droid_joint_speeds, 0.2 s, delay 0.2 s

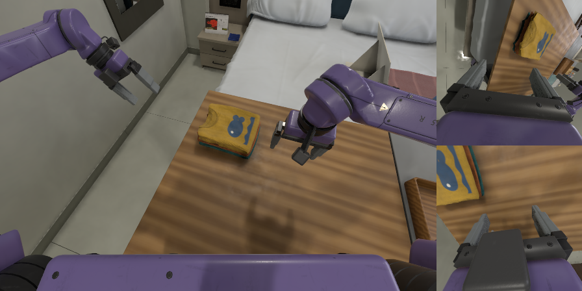R joints 104 65 92 135 57 117 -131, 380 -199 191, 13 -4 -99, -32 -95 0, 94. L joints 123 49 53 81 118 90 -15, 558 227 215, -6 -53 -85, -10 -84 53, 94. Torso joints 685. Base. Head 0 57. Camera 120 0 607, 54 0 -84, 0 -100 0

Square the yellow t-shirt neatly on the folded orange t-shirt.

done
